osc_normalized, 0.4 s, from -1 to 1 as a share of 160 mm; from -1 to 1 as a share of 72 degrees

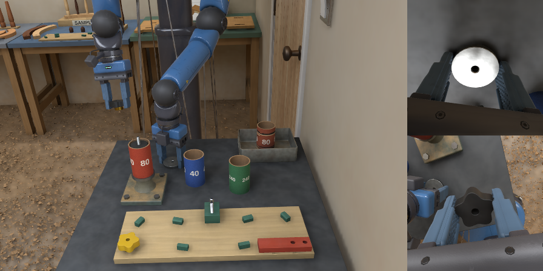R 460 -115 196, 24 6 -97, -12 -99 -9, 44. L 479 29 12, 0 0 -100, 42 91 0, 57. Base. Camera 1460 193 640, -87 -6 -48, -4 100 -4

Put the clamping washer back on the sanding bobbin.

[0.000, 0.000, 0.000, 0.000, 0.000, 0.000, 0.32, 0.000, -0.005, 0.279, 0.000, 0.000, 0.000, 0.01, 0.000, 0.000, 0.000]
